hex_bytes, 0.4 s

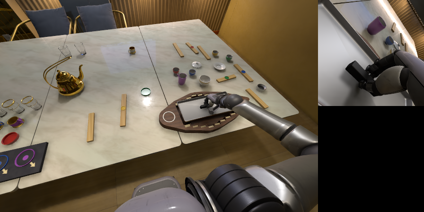R 281 597 422, -2 100 6, -23 -7 97, 9, tips 12 30 105, 18 51 107, 3 52 108, -8 34 55. Base. Head -15 55. Camera 674, 0 82 57, 100 0 0

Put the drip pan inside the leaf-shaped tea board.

8037FD830800800800FFF800800800800800800800800800800800800800800800800800
